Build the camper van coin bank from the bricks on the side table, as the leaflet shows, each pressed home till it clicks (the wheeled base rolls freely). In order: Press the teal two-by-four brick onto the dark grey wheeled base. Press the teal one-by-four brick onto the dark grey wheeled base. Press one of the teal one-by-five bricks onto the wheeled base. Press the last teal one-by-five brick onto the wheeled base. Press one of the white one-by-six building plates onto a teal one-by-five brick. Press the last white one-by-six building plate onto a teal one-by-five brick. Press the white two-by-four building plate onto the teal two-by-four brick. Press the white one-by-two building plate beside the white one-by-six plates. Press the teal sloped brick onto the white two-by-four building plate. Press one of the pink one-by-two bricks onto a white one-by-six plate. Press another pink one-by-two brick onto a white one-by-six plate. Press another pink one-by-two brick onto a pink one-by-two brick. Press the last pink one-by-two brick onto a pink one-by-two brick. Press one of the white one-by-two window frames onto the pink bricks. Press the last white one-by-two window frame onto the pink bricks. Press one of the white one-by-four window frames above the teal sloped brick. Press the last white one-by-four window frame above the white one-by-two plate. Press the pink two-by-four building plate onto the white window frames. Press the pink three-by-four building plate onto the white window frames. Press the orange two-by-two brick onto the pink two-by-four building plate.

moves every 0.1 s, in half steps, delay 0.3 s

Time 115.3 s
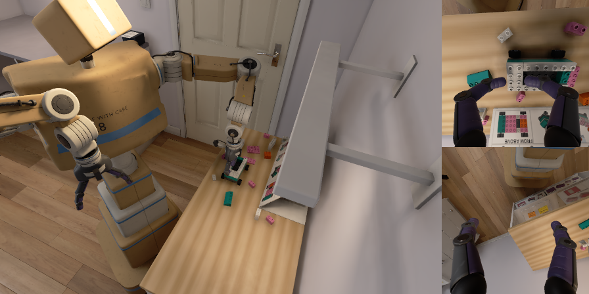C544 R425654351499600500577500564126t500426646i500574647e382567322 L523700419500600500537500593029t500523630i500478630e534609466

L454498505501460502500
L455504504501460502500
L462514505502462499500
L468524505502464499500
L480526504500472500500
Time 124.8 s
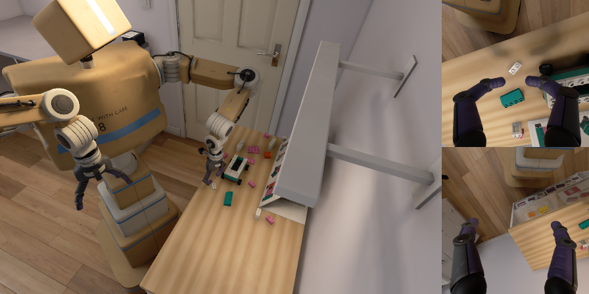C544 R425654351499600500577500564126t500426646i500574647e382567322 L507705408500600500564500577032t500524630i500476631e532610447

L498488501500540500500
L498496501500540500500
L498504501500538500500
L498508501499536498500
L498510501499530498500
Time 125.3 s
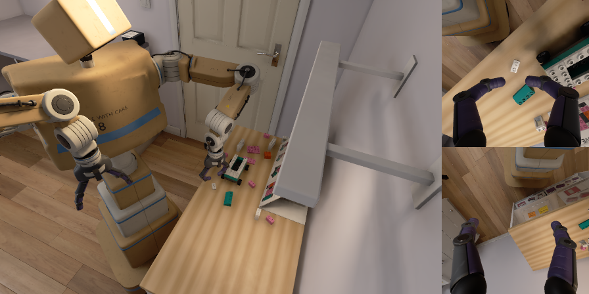C544 R425654351499600500577500564126t500426646i500574647e383567322 L507702408500600500587500549032t500524630i500476631e532606446

L496510501500522500500
L496508501500514500500
hold
hold
hold
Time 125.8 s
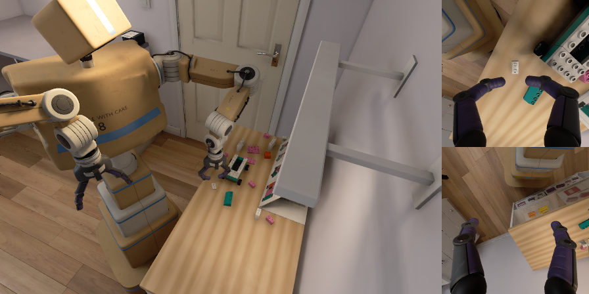C544 R425654351499600500577500564126t500426646i500574647e383567322 L507705408500600500598500521032t500524630i500476631e532608446

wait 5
L498506501t500488500i500511500
L498516501t500487500i500512500
L498532501i500512500
L498542501500502500500t500498497i500506496
L498542499t500502500i500503500
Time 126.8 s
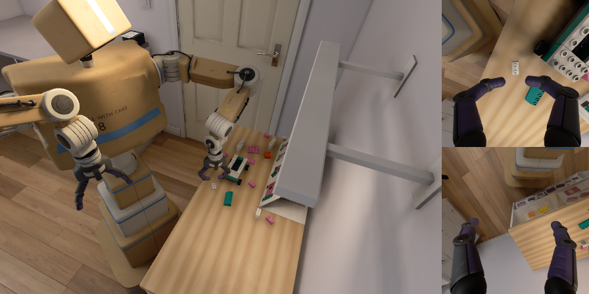C544 R425654351499600500577500564126t500426646i500574647e383567322 L507706408500600500598500519028t500522631i500477631e532608446

L498536501498500501500t500501500
L498522501i500499501
L498512501t500494497i500510495
Lt500499500i500501500
Lt500496498i500507497
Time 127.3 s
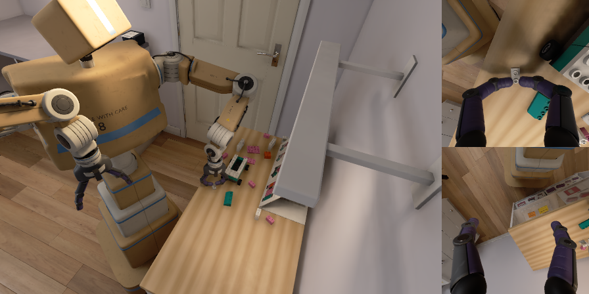C544 R425654351499600500577500564126t500426646i500574647e383567322 L507717408500600500598500518009t500514630i500489630e531615444

Lt500495497
hold
Lt500496498i500506498
Li500505498
hold
hold
hold
Li500504498
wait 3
L498494501
L498490501
L498482501
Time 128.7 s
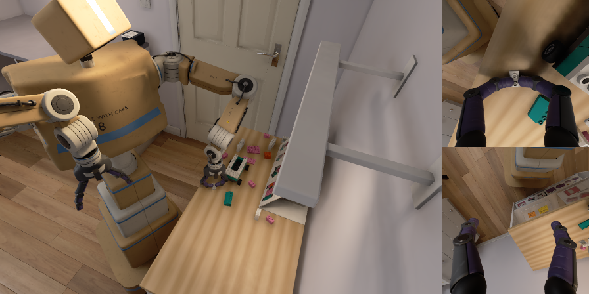C544 R425654351499600500577500564126t500426646i500574647e383567322 L507718408500600500598500518006t500512630i500490630e531617444

L496478501e501482496
L498484501
hold
L498496501
hold
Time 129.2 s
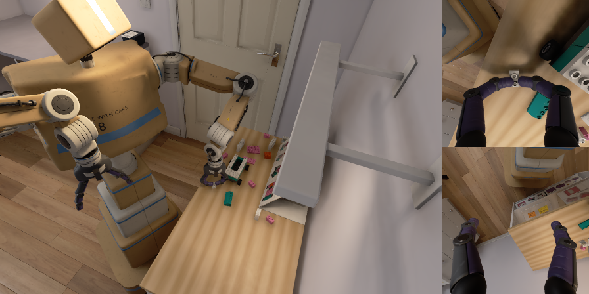C544 R425654351499600500577500564126t500426646i500574647e383567322 L507715408500600500598500518006t500512630i500490630e531614444

hold
L498486501
L498474501
L501456504500496500500
L505442511502490499500
L517440522500478500500
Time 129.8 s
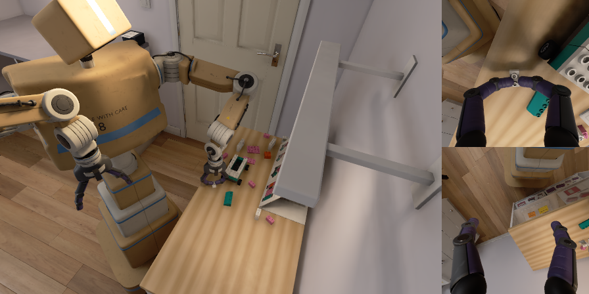C544 R425654351499600500577500564126t500426646i500574647e383567322 L507713408500600500598500518006t500512630i500490630e531613445

L526450532500468500500
L535466542500464500500
L541480549502462501500
L544488552501460502500t500498498i500504498
L546494551500460500500t500498499i500502499
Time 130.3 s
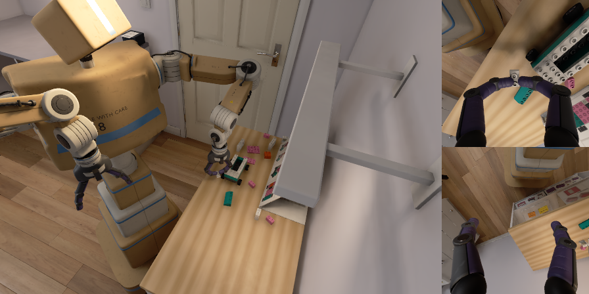C544 R425654351499600500577500564126t500426646i500574647e383567322 L511701413500600499593500536006t500512630i500490630e533606453

L546494553502460499500
L544494554502462499500e494498560
L544494554500460500500e490498561
L544498552500462500500e489504555
L543500550500462500500e487506549
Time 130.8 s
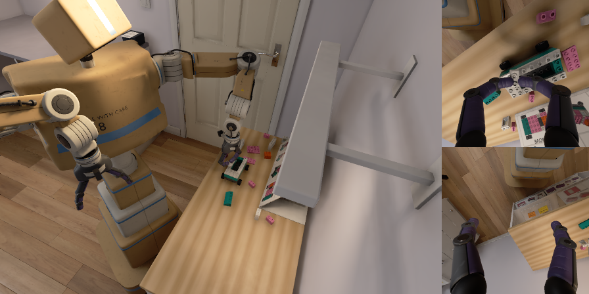C544 R425654351499600500577500564126t500426646i500574647e382567322 L524699427499600500574501567006t500512630i500490630e534605472

L540502547499464498500e490506544
L531504535501472498500
L517506522502482499500
L507502510
L501498504499496498500
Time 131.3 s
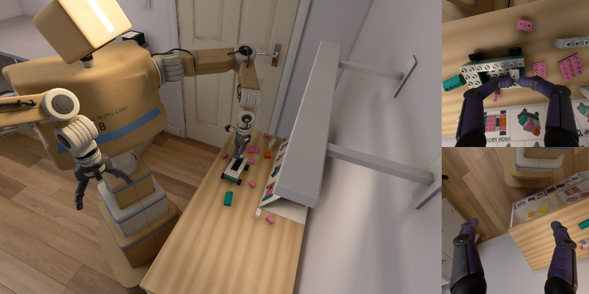C544 R425654351499600500577500564126t500426646i500574647e382567322 L536699440499600498548502588006t500512630i500490630e531606487

hold
hold
hold
hold
hold
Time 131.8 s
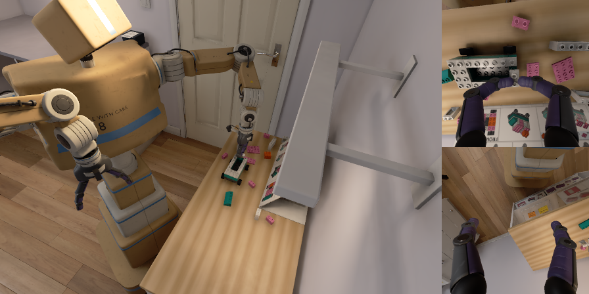C544 R425654351499600500577500564126t500426646i500574647e382567322 L538700442499600499542501591006t500512630i500490630e530606490

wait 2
L495504497
L495512495499500502500
L495514497
L496510499
L498508501
L498506501
L496504499
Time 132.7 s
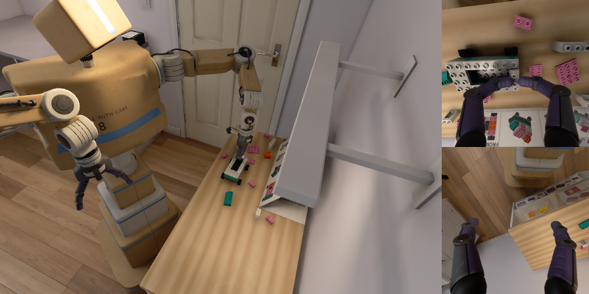C544 R425654351499600500577500564126t500426646i500574647e382567322 L537703441498600498542502591006t500512630i500490630e531607489

L496502499
hold
hold
Li500504499
Lt500497498i500505498
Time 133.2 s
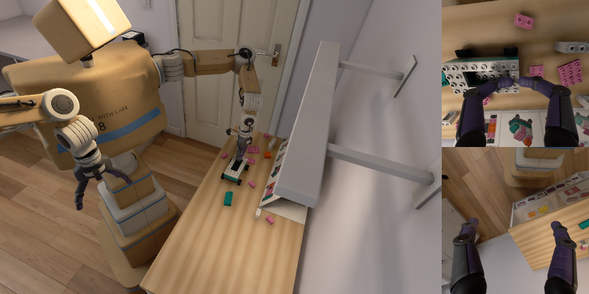C544 R425654351499600500577500564126t500426646i500574647e382567322 L537705441498600498542502591006t500512630i500490629e531608488

L499502502t500496498i500508497
L499504502t500495497
L496506501
hold
L498502501
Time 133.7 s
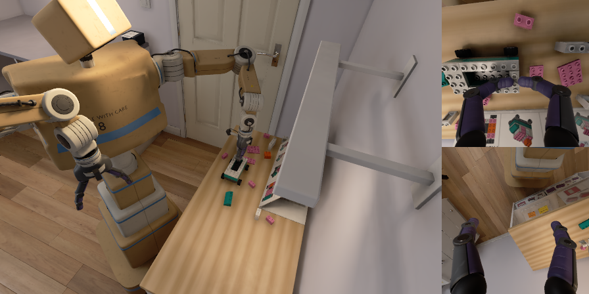C544 R425654351499600500577500564126t500426646i500574647e383567322 L537705441498600498542502591006t500512630i500490629e531608488

hold
L499500502
L499496502
hold
hold
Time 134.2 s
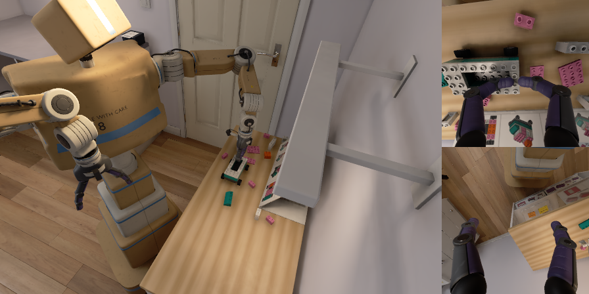C544 R425654351499600500577500564126t500426646i500574647e383567322 L537706441498600498542502591006t500512630i500490629e531608488

Lt500495497i500506497
Lt500496497
Lt500497498i500503499
Lt500498499i500502499
Lt500499500i500501500
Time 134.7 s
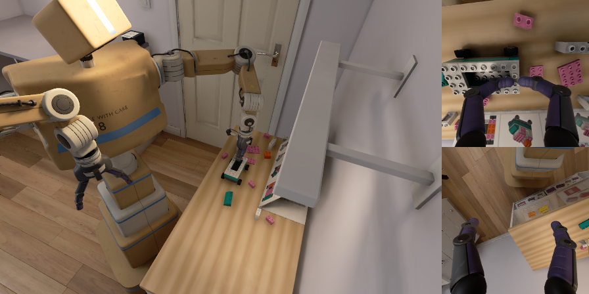C544 R425654351499600500577500564126t500426646i500574647e382567322 L537706441498600498542502591006t500512630i500490630e531608488

L496496499t500501500i500499500
L496488501
L496478499
L495466489500498500500i500499500
L491460476t500499500
L485466454502494499500i500499501
L477476434502492499500
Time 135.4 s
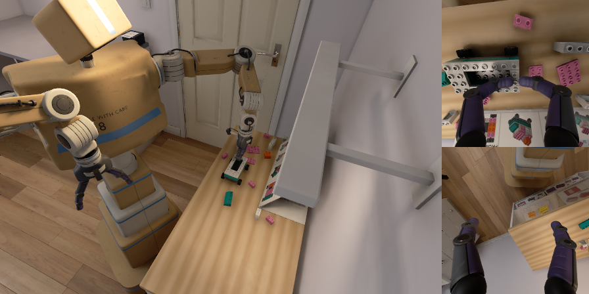C544 R425654351499600500577500564126t500426646i500574647e382567322 L537704441498600498542502591007t500513630i500490630e531607489

L473482418502488499500e518484416
L470484411500486500500i500499500e511484406
L473488420500486500500
L477492434500488500500
L483498455499492498500
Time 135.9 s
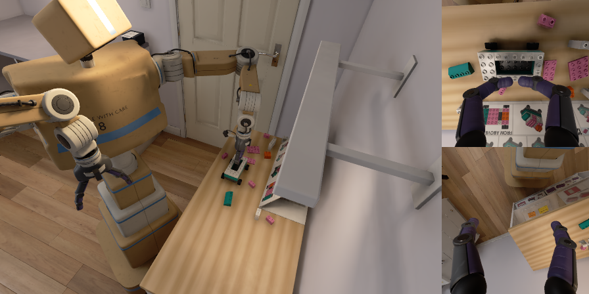C544 R425654351499600500577501564126t500426646i500574647e382567322 L533697428499600499536501593007t500512630i500489631e533604476

L488502472
L494500487500498500500
L497498497
hold
hold
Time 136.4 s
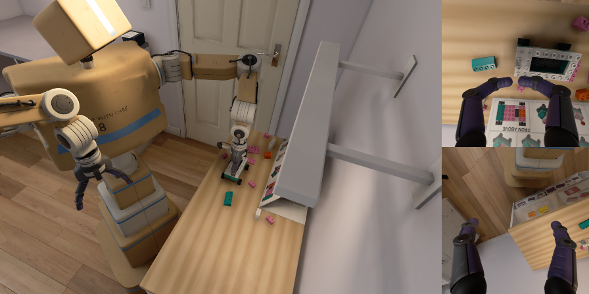C544 R425654351499600500577500564126t500426646i500574647e382567322 L529696412500600499528501596008t500512630i500488630e534603460

hold
Lt500507507i500493507
Lt500525516i500474516
Lt500547517i500458517
Lt500550509i500450510
Lt500535501
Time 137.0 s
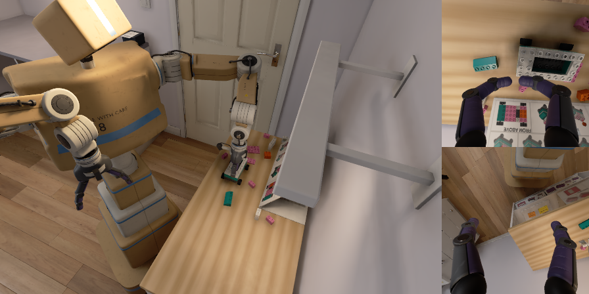C544 R425654351499600500577500564126t500426646i500574647e382567322 L528696411499600500527501596015t500516634i500485634e534603459

Lt500520497i500476497
Li500489498
hold
hold
hold
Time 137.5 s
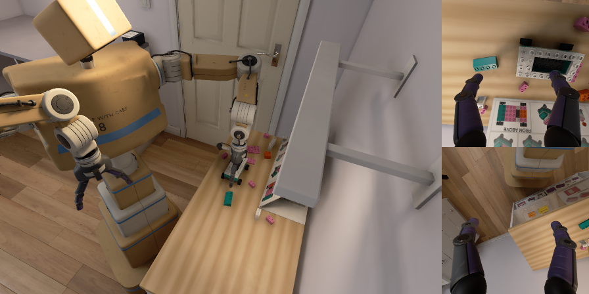C544 R425654351499600500577500564126t500426646i500574647e382567322 L528696412499600500527501596126t500572647i500430647e534603460

L494496487t500494501i500506500
L490494472t500487500i500512500
L480494445500496500500
L475496426499492498500t500491499i500510499
L474508424499490498500t500494500i500510500
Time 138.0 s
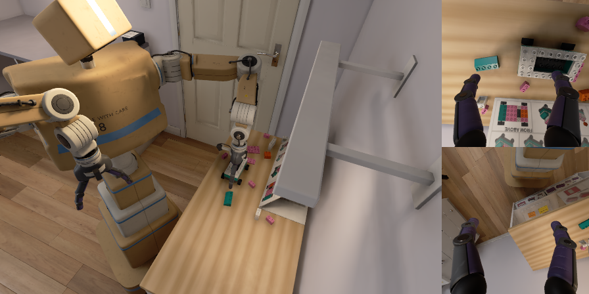C544 R425654351499600500577500564126t500426646i500574647e382567322 L528696410499600500527501596126t500572646i500429647e534603459

L478520436499490498500t500495500i500511500
L485528463499490498500t500495500i500510500
L494528485t500494500i500504500
L498516499t500493500i500504500
Lt500496501i500511500
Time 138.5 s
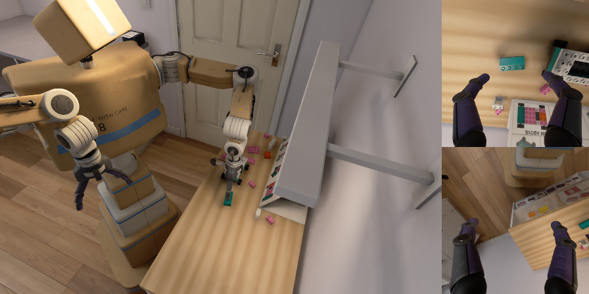C544 R425654351499600500577500564126t500426646i500574647e382567322 L523699393500600500520500598094t500557646i500446647e530605441

L499496502500498500500t500500499i500502500
Lt500499500
Lt500498500
L498500501
L498508501
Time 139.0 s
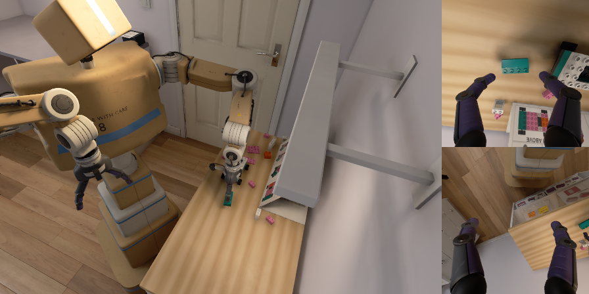C544 R425654351499600500577500564126t500426646i500574647e382567322 L523702392500600500517500599080t500551646i500455647e530608439

L496520501e495508491
L496538501
L498550501
L498546501
L498530501
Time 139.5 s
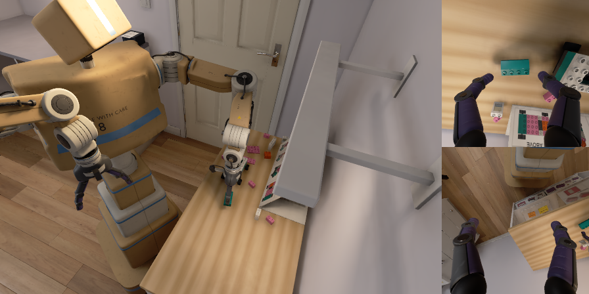C544 R425654351499600500577500564126t500426646i500574647e382567322 L523706392500600500517500599081t500549646i500452647e529609438

L496512501
hold
hold
hold
Lt500495500i500504500
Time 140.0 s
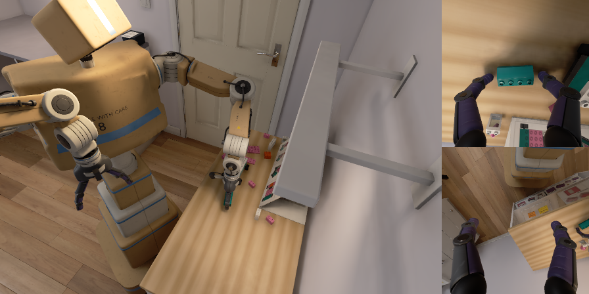C544 R425654351499600500577500564126t500426646i500574647e383567322 L523715392500600500517500599081t500549646i500452647e528615436

hold
Li500504500
Li500505500
Lt500498500i500505500
L498498501i500505500
Lt500496500i500505500
Lt500496500i500505500
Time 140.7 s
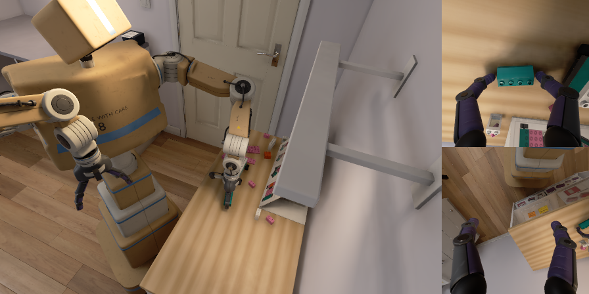C544 R425654351499600500577500564126t500426646i500574647e383567322 L523715392500600500517500599072t500544646i500456647e528615436

Lt500496500i500505500
Lt500495500i500505500
L498490501t500494499i500509499
L498480501t500482496i500527493
L499470502500498500500t500471492i500542485
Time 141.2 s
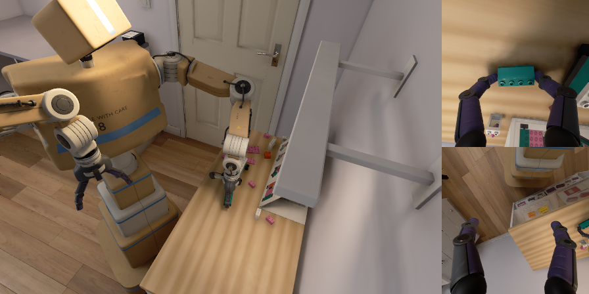C544 R425654351499600500577500564126t500426646i500574647e383567322 L523715392500600500517500599061t500540647i500463647e528615436

L497466505500494500500t500469491i500545482
L498464507500488500500t500467490i500546481
L499464513500478500500i500546481
L500468515500470500500t500468490
L499470519500464500500
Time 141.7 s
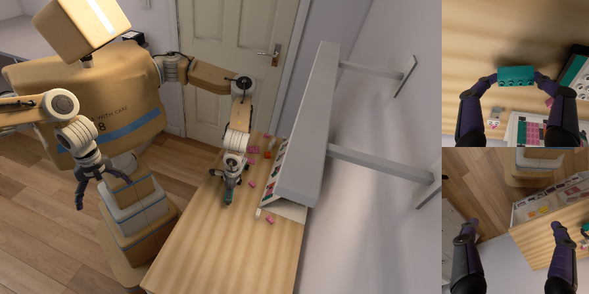C544 R425654351499600500577500564126t500426646i500574647e383567322 L523709392500600500514500599057t500538646i500464646e529612438

L500472523500462500500
L501476527500462500500e508488521
L501478527502462499500e505488519
L502480529502462499500e505490519
L502480529500460500500e506480521
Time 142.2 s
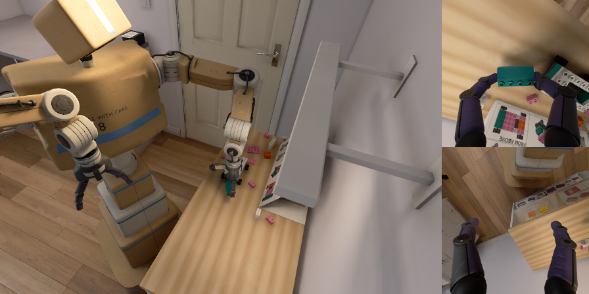C544 R425654351499600500577500564126t500426646i500574647e383567322 L523702397500600499484501599057t500537646i500464646e531609444

Re504502499 L502480529500460500500e505480524
L500482531501460502500e508488527
L501482533501462502500
L502482530500462500500
L502482530502460499500
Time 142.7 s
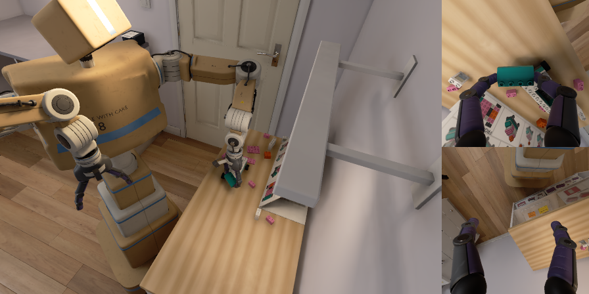C544 R425654351499600500577501564126t500426646i500574647e383567322 L525697404501600500450501586057t500537646i500464646e533605451

L500484531502460499500e503494524
L501488533500462500500e498484523
L501496533500462500500
L502504529500466500500
L502514520502472499500
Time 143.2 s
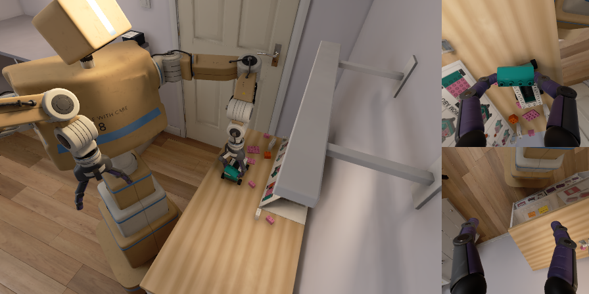C544 R425654351499600500577500564126t500426646i500574647e382567322 L526694413500600500423500563057t500537646i500464646e534603459

L499518511500482500500
L497514503500490500500
L496504501500496500500
hold
hold
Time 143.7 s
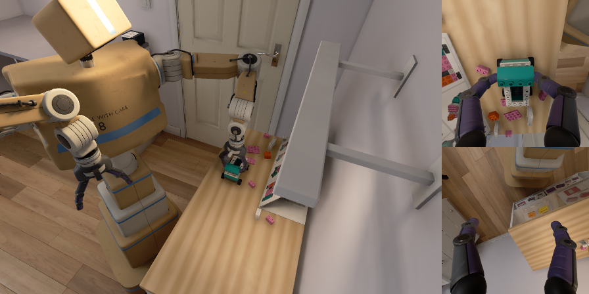C544 R425654351499600500577500564126t500426646i500574647e383567322 L527697418500600500409500542057t500537646i500464646e534604465

L498498501
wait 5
L498502501499500498500
L498506501501500498500
L496508501
L496508499
